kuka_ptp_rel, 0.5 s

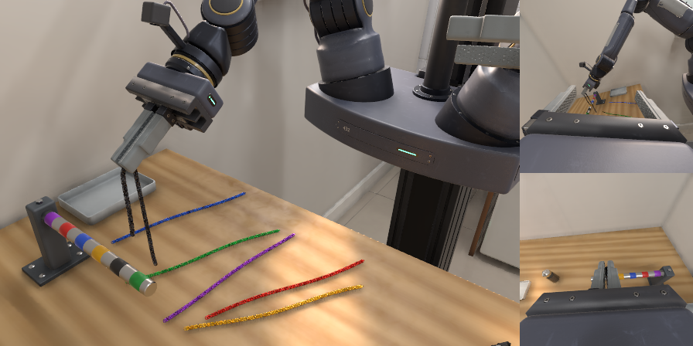R joints -18 45 1 92 64 -25 108, 674 -50 1056, 83 9 -55, 10 -99 0, 4. L joints 33 12 1 113 63 87 21, 404 202 1186, 29 -95 -7, -87 -23 -44, 110. Torso joints 569. Camera 882 381 1313, -60 -61 -52, -71 70 0

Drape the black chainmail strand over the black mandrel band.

R: GRIP(0.4)
